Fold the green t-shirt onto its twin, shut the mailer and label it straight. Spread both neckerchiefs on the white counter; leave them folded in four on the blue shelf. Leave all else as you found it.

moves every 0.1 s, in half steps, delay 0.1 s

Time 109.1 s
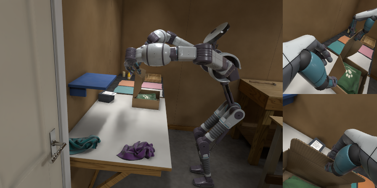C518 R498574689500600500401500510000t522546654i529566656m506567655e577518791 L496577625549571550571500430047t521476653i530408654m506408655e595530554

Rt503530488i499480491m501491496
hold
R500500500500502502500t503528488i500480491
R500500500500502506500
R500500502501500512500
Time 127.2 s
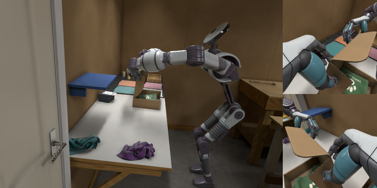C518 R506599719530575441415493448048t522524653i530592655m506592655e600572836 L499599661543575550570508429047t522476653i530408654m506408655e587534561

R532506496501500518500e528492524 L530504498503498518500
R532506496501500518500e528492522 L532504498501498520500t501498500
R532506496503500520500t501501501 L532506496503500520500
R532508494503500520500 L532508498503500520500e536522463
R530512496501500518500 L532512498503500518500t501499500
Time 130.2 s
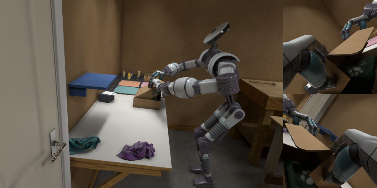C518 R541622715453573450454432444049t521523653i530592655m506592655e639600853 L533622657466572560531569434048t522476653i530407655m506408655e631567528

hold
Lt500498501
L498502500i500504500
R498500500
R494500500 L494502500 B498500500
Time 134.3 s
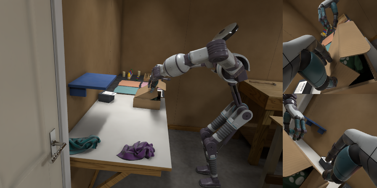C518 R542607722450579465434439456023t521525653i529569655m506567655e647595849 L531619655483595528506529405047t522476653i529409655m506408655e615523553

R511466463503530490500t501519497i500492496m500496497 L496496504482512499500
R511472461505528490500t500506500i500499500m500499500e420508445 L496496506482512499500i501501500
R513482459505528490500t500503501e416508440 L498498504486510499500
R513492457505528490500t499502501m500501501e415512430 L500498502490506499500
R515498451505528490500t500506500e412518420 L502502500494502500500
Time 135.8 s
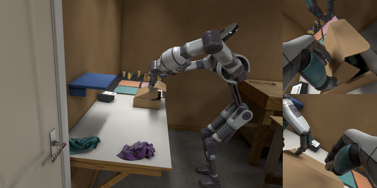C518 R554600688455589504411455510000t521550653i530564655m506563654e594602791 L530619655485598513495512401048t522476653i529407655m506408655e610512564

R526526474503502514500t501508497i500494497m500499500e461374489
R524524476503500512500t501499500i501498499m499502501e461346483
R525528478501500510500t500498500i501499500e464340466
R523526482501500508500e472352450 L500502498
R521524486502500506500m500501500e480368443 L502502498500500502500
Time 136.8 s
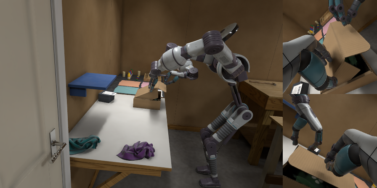C518 R564611678438578507422438510000t520552651i531563654m506561653e581546772 L531619655484598513495513401048t522476653i530407655m506408655e611512563

Rt501498501i500501501m500502501
Rt500498500
hold
R500502498
R498506500500500502500t501501500i500499499
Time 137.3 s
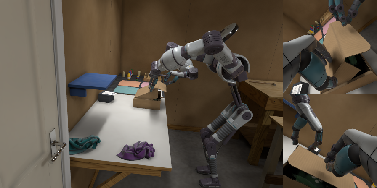C518 R564611678439579507422439510000t520549652i531565655m506563654e581545771 L531619655484598513495513401048t522476653i530408655m506408655e611512563

R496512500t502512496i499492496m500496498 L498500500
R494518500502500504500t503523491i499485493m500493496
R492520501t503521492i499486494e497500490
R492522501500500504500t502512496i499492497m500497499e499498484
R492520501500500506500t501504498i498497499m500499500e497496486
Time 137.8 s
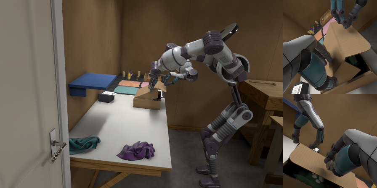C518 R563615678437578508423437509000t520553651i532562654m506561653e581546770 L531619655484598513495512401048t522476653i530408655m506408655e611512564

R494520500500500506500t500496501i499501501m500502501e497492480 L500502500
R496518498500500506500i500501500e496486474
R496516498502500506500i500501500e498474466
R496516500502500506500t501500500i500500499e499468462 L500502500498500502500
R496514500500500506500t502510496i499492497m501496498e501466458
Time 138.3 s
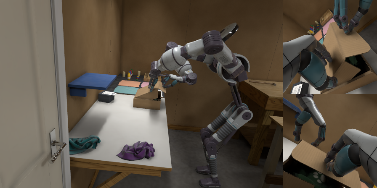C518 R561620678433574508427433509000t520550651i531565654m506563654e580543764 L531619655484598513495512401048t522476653i530408655m506408655e611512564

R498516500500500506500t503521491i499485494m501493496e501466454 L502502500
R496514500500500506500t503523490i499484493m501492496e503468452
R494514498500500506500t502514494i499491496m500496498e503470454
R494514500502500506500t503517493i497490495m500495497e504474450 L500500500
R496514500502502506500t504520491i495488494m500493496e504474448 L500502500500502502500
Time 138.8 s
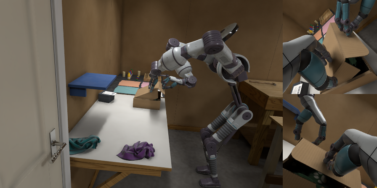C518 R560623678429570508431428508000t520554650i534560653m506562653e580534752 L531620655483598512495512401048t522476653i530408655m506408655e611512564

R496512500t504521491i496486493e507474451
R496514500500500504500m501493497e507480453
R496506500500500506500e505482462
R498506500i495487494e504492472
Rt503516493i495490495m500495497
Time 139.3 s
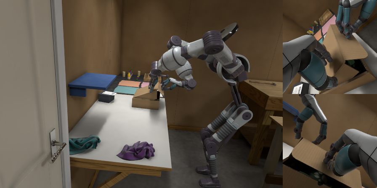C518 R559625679425566509435424508000t520555650i534560653m506562653e582528740 L531620655482598513494512401048t522476653i530408655m506408655e611512563

Rt502509497i497493498m500497499 L502504500
Rt502502499i499497499m500499500
Rt501495502i500502501m500502501
Rt501495501
L498498500
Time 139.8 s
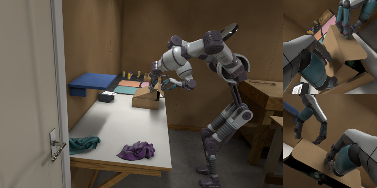C518 R559626679425566509435424508000t519553650i531563654m505563654e582528738 L531620655482598513494512401048t522476653i530408655m506408655e611512563

Rt502503499i500496499m500499500 L492494501502500500500
Rt503515494i499489495m500495497 L486490501502500502500
Rt504524490i498483492m501492496 L482488501
Rt504523491 L480486503502500502500
L476484506
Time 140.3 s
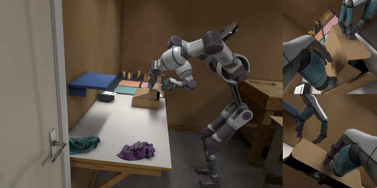C518 R559626679425566509435424508000t520554650i533561653m505562653e582528738 L529618655481597514494513401048t522476653i530408655m506408655e611512564

Rt504518492i494490495 L472484506502500502500
Rm501492496 L465486509502498502500
Rt505518493i495489495 L461494511504498502500
Rt505516493i498488494m501492496 L457502515504500502500
Rt504509496i499492497m500495498 L455506517504500502500
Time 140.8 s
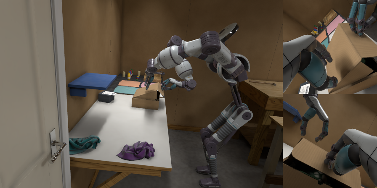C518 R559626679425566509435424508000t518559649i532559653m505564654e582528738 L521614658480597516494515401048t522476653i530408655m506408655e607514566

Rt502502498i497498499m500497499 L451508519504498502500
Rt501494501i497504501m499500500 L450508524504498504500
Rt501491502i499505502m500502501 L450512526e468530524
Rt501492502 L452512527502498502500
Ri501504502m500502501 L454516527504498502500
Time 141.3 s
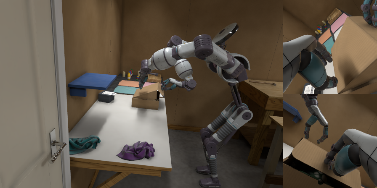C518 R559626679425566509435424508000t518556649i532561653m504564654e582528738 L508616663479596519494518402048t522476653i530408655m506408655e599520573

L454516529504498504500e469540520
Rt501499500i500499499m500500501 L458520529e471548516
Rt502511496i498491496m501496498 L462520527504498504500e475542516
R498502500t504522492i498485493m501493496 L466522524e477534520
Rt504523491i498485493m501492495 L470522524
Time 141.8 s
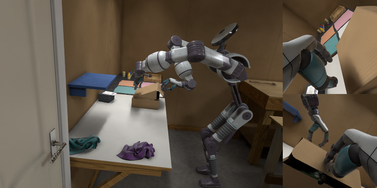C518 R559626679425566509435425508000t519551650i532562654m505564655e582528738 L497621671478595521495521402048t522476653i530408655m506408655e591530579

Rt503514495i498491496m501495498 L476526526502500502500
Rt501503499i496499499m501498499 L480532525
Rt500495502i497505502m500501501e500498500 L482540525e479540519
Rt500491503i499505502m500502501 L482546523e483550513
Rt500491502 L487552517e484562505
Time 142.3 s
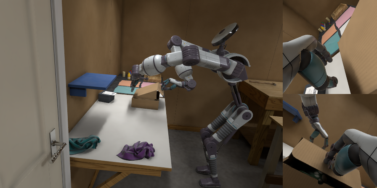C518 R559626679425566509435425508000t519558649i533561653m505564654e582528738 L490628678477595523495522403048t522476653i530408655m506408655e585538586

Ri500503501m500501501 L491554513e492556501
Rm499501501 L496552506e496546498
Rt500499500i499499500m499500500 L500554502e496546498
Rt502511497i499492497m500496498 L500548500
Rt504522492i498485493m501493496 L500538500
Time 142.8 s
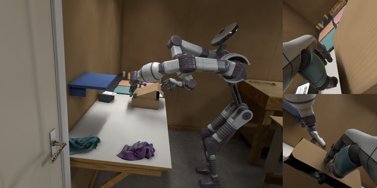C518 R559626679425566509435425508000t518549650i532564655m504565655e582528738 L488642681477595523495522403048t522476653i530408655m506408655e582552587

Rt504523491i498485493m502492496 L502524500
Rt502513495i498491496m501495498 L504514500
Rt501504498i497498499m501498499 L510506499
Rt500496501i497503501m500500501 L512506499
Rt500493502i499505502m500502501 L510504499t502500501
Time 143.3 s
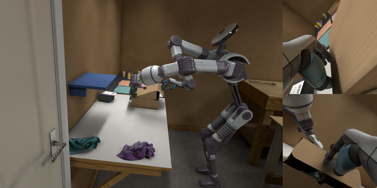C518 R559626679425566509435425508000t519556649i533559653m505563654e582528738 L489648681476594523495522403047t520476653i530408655m506408655e582555587

Rt500493502
L502504500t504500501
Rt500497501
Rt501507498i499495498m500498499
R498502500500500502500t503518493i498488494m501494497 Lt505499500
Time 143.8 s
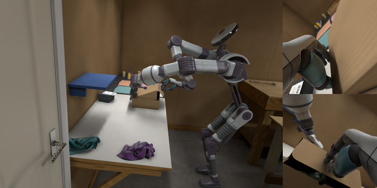C518 R559626679425566509435425508000t518549651i532564655m505564654e582528738 L490648680477595523495522403048t519477653i530408655m506408655e582555586

R496506500502500504500t504525490i498484492m501492496e502496478
R494508500502500504500t505523491e507486463
R494508500500500506500i496489495e509484455 Lt504499500
R494508500500500506500t504516493i495493497e509488457
R492506501500500506500e509488459
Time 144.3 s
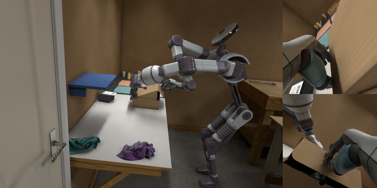C518 R558627679423563510437422507000t520560648i535556651m505563653e583526732 L490648680477595523495522403047t521476653i530408655m506408655e582555586

R490508501500500506500i495491495m502493496e509492459
R490504501500500506500t504511495i496492496m502494497e511490459
R490506501502500506500t502504499i497497499m501497499e509492463
R490506499502500506500t501497501i499501501m500499500e509494463 Lt503500500
R488504501500500506500t500490503i500505502m499501501e511496463
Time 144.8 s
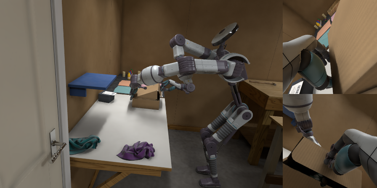C518 R557628679419558510442419506000t519560648i532559653m505563654e586523722 L490648681477595523495522403047t522476653i530408655m506408655e582555586

R490504501500500506500t500490502i501505502m499502501e511496463
R490504501t500490502e510498471
R492502501500502504500i502506503e505498482
Rt500491502m499503502
Rt499491502
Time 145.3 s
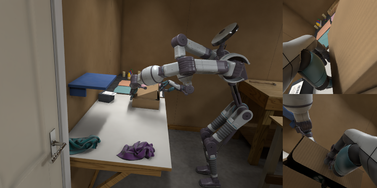C518 R555629679417554510446416506000t518557648i532558653m504563654e588522714 L490648681477595523494522403047t522476653i530408655m506408655e582555586

Rt499491502i502507503 Lt503501500
hold
Rt502506498i500499499m501498499
Rt504518494i499491495m501494496
Rt505525491i498487493m502491495
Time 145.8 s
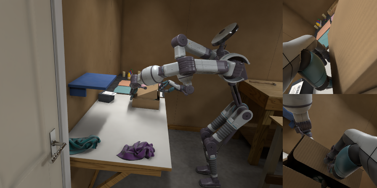C518 R555629679417554510446416506000t517549649i533560654m504565655e588522713 L490648681477595523494522403048t522477653i530408655m506408655e582555586

R498506500t504518494i499493496m501495498
R498510500t503508497i498501499m501497499
R496512498t502498501i498506503m500500501 Lt503500501
R496512498500498498500t501491503i499509504m500502502
R496512498t501491503
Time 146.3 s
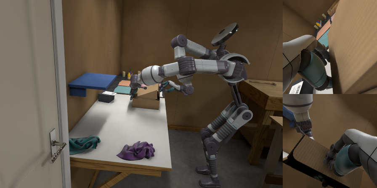C518 R555630679417554511446416506000t518558648i533558653m504564654e588524713 L490648681477595523495522403048t522477653i530408655m506408655e582555586

R496512498500500498500t501491502
R496512498i501504501m500501500 Lt503499500
R496510498500500498500t501499500m500500499
R496506500t502512497i500495498m501496498
Rt504522492i499488494m501492496
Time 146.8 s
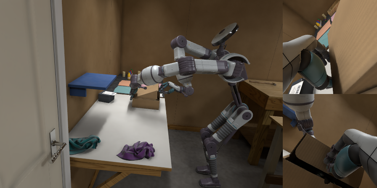C518 R554632679417555510445416506000t518549650i533562654m504565655e587526713 L490648681477595523494522403048t522477654i530408655m506408655e582555586

Rt504523491i498487493m501492496
Rt503512495i498494497m501495498
Rt501502499i497502501m501499499
Rt500494502i498506503m501501501e497504508 Lt502499499
R496504500500500496500t499490503i499507503m500502501e492506523
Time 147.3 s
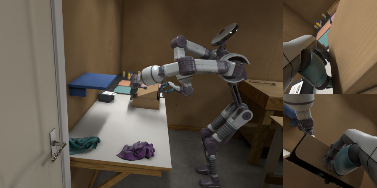C518 R554632679417555510445417506000t519558648i534558653m504562653e587526713 L490648681477595523495522403048t522476654i530408655m506408655e582555586

R496504500500500494500m500502501e490506531 Le505506492
R496506502497500492500e489506537
R498510500497500490500t500492502e487508543
R496508500497500488500i501503501e489504545 Lt503501501
R496512502499500488500t502506498i500498499m500498499e491508539
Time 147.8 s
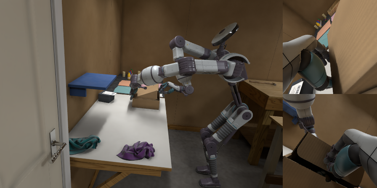C518 R554633679420560510441420507000t518550650i533562655m505565655e585527721 L490648681477595523495522403047t521475652i530408655m506408655e582556586

R494510500499500490500t503517494i499491495m501494497e489508543
R496512500499500490500t505525491i498485493m501492496e489512541
R496514500497498488500t503518494i498490495m501495498e493512537 Li500499500
R496512500497498490500t502508497i496498499m500498499e493512537 Lt504500500
R500516502499500490500t501498500i497504501m501500500e492518533
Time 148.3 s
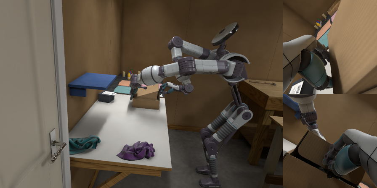C518 R554636679426567509434425508000t520558648i535556652m505562653e582529730 L490647681476594523495522403048t521476653i530408655m506408655e582555586

R498510502499500492500t500491503i498506503m500502501e492516535
R498506500i500505502m500502501e494514528
Rt500492502m499502501e497506514
Lt503501501
hold
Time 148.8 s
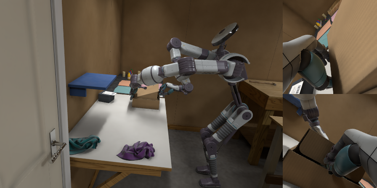C518 R555638679429570509430429508000t519552650i532561655m505563654e581533736 L490648681477595523495522403048t521476653i530407655m506408655e582556586

Li500501500
R498504500m500502501
R496506500e494514523
R496508500498498498500e492524533 Lt503499500
Re494520528
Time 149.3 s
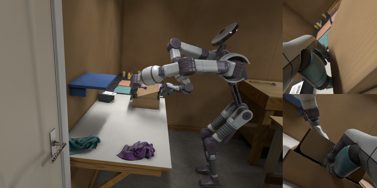C518 R555639679430570509430429508000t518549650i532560654m505563654e580534737 L490648681477595523495522403049t521477654i530408655m506408655e582556586

R496504500t501500501m500502501e496518522
R496508500m500502501e494524526 Lt503499499i501500500
R496508500e494522526
R496506500m500501501e496526524
R496506500e496522524
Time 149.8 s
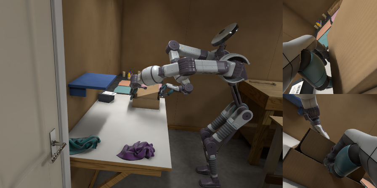C518 R555640679430571508430429508000t518549651i532560654m505562654e579540743 L490648681477595523495522403047t522476653i530408655m506408655e582556586

R496508500500498498500i500504501e496522528
R496508500e496522528
R496506500m500501500e498524524 Lt502500501
R496506500t502501500e498524524
R496506500e498524524
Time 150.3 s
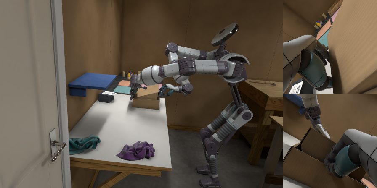C518 R555641679430571508429430508000t518549651i531560654m505562654e578546749 L490648681477595523495522403047t522476653i530408655m506408655e582556586

R496508500e498526524 Lt502500500
R496508500e498522524 Li500501500
Ri501502501m501500501e499518518
hold
hold
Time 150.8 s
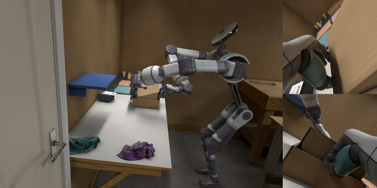C518 R555642679430571508430429508000t519549651i532561654m506562654e578551753 L490648681477595523495522403048t521477653i530408655m506408655e582556586

hold
Rt500501500 L498498498
L494492498i499500500
L490484499
L488476497i500499500
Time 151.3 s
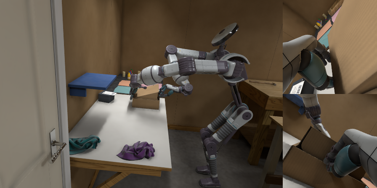C518 R555642679430571508430429508000t519549651i532562655m506562655e578552754 L489646681477594523495522403048t523477653i529408655m506408655e582556586

R496504500t500501500i499499500m500499499 L490470497498500500500t499500500
L494468496496500496500t498500500e502480502
Rt500501500 L502460496492500495500e502476500
L510454493489502491500e504470500
L520450493487504491500e504458502
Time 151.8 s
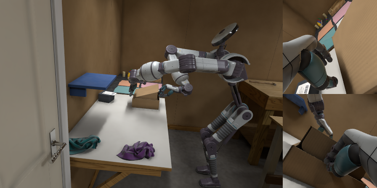C518 R555642679430571508430429508000t519550651i532562655m506563655e578552754 L488638679479596519495519402048t522477653i530408655m506408655e582551587

L528452494487504491500e508456497
L532456494487504491500
Ri499498499 L533462492487502489500
L534472494489502491500
L534482496491502493500
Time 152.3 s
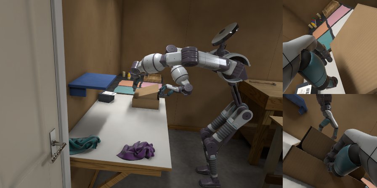C518 R555642679430571508430429508000t519550651i531562655m506563655e578552754 L497626677487599509494508401048t521477653i530408655m506408655e584539586

L540488495
Ri500497499 L544490495e520484471
Rt501501500 L548490493
L552492492
L552492494
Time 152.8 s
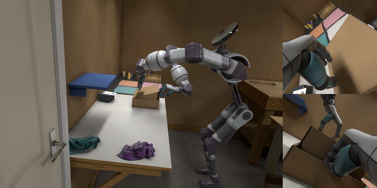C518 R555642679430571508430429508000t519550651i532562655m506563655e578552754 L508623675489599506493505400048t521477653i530408655m506408655e589532581

Rt501502500 L554496496
L552496496
L550498494
L542502495
L534508498
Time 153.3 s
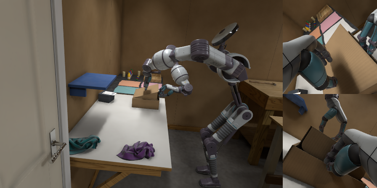C518 R555642679430571508430429508000t519550652i532562655m506563655e578552754 L522622673489599506493505400048t521477653i530408655m506408655e596526573

L526514500e509506485
L522518498
L518518499
L510512499
L506510500
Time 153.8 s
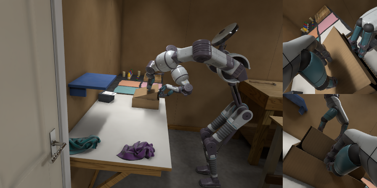C518 R555642679430571508430429508000t519550652i532562655m506563655e578552754 L528625673490599506493505400048t521477653i530408655m506408655e598526570

hold
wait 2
L500506500
L500510500
L502514500t501500500i500501500
L502516500
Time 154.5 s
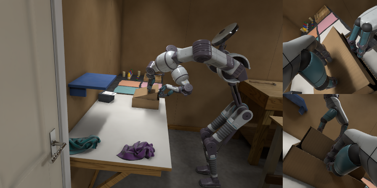C518 R555642679430571508430429508000t519550652i532562655m506563655e578552754 L529626673490599506493505400048t521477653i530408655m506408655e598526570

L502518500502502500500t502499500
Rt501502500 L500518500
L500518500
L500518500500500498500
L502520500i500499500
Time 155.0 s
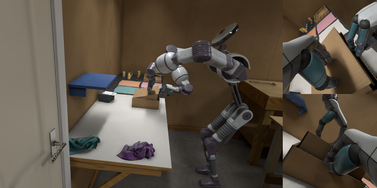C518 R555642679430571508430429508000t519550652i532562655m506562655e578552754 L530629673489599506492505400048t521477653i530408655m506408655e598528570

L500520500
L502520500502502500500
L502520500
L502520500
Lt504499501
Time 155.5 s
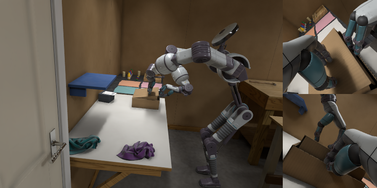C518 R556642679430571508430429508000t519550652i532562655m506562654e578552754 L530631673489599506491505400048t520476653i530408655m506408655e597529570

hold
hold
Lt505499500
R496502500 Lt506499500
R504498500e499506516
R514492501500498496500e502518528 Lt506499500
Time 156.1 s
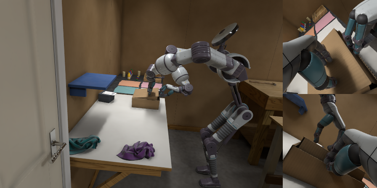C518 R556642679430571508430429508000t519550652i532562655m506562655e578552753 L530632673489599506491505400048t520476653i530408655m506408655e597529570

R524484502e503528536 L500506502
R526476506500498496500i499499500m500500499e503526548
R523470510499494492500e508518562
R516462521499492490500e514506583 Lt501500500
R513458535497490488500m500499500e523486593 Lt499500500
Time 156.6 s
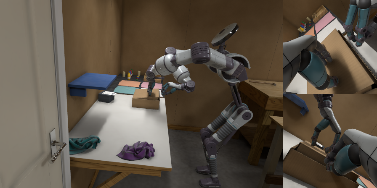C518 R561636680433574506426433506000t519551652i531563655m506564654e578557764 L530633673490599506491505401047t525476653i530408655m506408655e597530570

R509456545497488488500e529460594
R508454552499488488500e535442594 Lt498500500
R506458554499488488500e541438597 Lt498500500
R502460552499488490500e547442595 Lt498501500
R498468550499488492500e550452589
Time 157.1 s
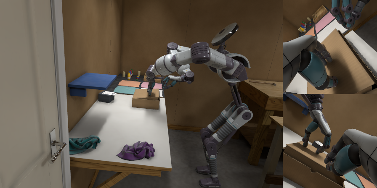C518 R564625692441581499419441499000t519551652i531563655m506563655e586547788 L530633673490599506492506401047t523476653i530408655m506408655e597530570

R493468549500486494500e556448590
R492470551500486494500
R488470553502488494500
R484470553502488496500
R480474554500486496500e586500608
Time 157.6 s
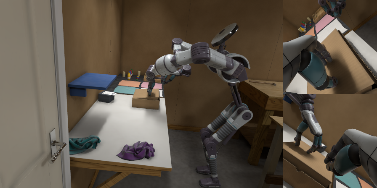C518 R562617705446584493417446489000t519551652i531563655m506563655e601535812 L530633673490599506492506401048t522476653i530408655m506408655e597530570

R478478556500486494500e589510600
R476480556500488494500e586508586
R475480548500490496500e578518577
R477488542500490496500e569528563
R476486534498492498500
